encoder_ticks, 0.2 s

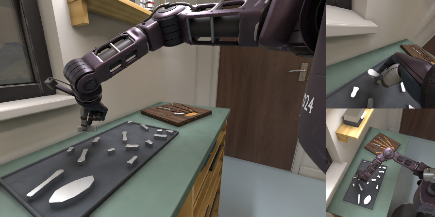R joints 102 21 -127 84 65 -75 150, 618 -144 81, 32 12 -94, 33 -94 0, 2, tips 12 27 104, 13 48 105, 6 37 58, -8 35 51, -18 34 46. Torso joints 630. Base. Camera 202 182 260, 40 -88 -26, -91 -40 -2
3213,2284,608,3007,2787,1195,3752,2,12,27,104,13,48,105,6,37,58,-8,35,51,-18,34,46,630,0,0,2048

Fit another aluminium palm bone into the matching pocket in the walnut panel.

3239,2362,573,3051,2800,1179,3788,0,14,33,103,14,43,104,6,37,58,-8,35,50,-18,34,47,629,0,0,2048
